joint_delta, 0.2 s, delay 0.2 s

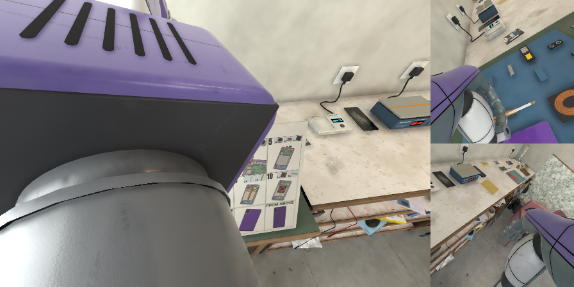R joints 123 24 -66 126 -97 113 -83, 355 -11 1253, 0 0 -100, 100 0 0, 96, tips 15 -12 123, 21 106 124, 4 106 125, -13 107 122. L joints -1 113 -62 94 63 34 37, 248 561 903, 2 -5 -100, -99 10 -2, 0, tips 17 -39 107, 19 -53 108, 7 -43 70, -10 -40 63. Torso joints 495. Base. Head 70 50. Camera 76 73 1385, 22 61 -76, 94 -34 0

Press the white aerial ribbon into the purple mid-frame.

R501499500500500501501500 L568527294633631602277501t500498499i500502499m500500500r500500501 B500500500
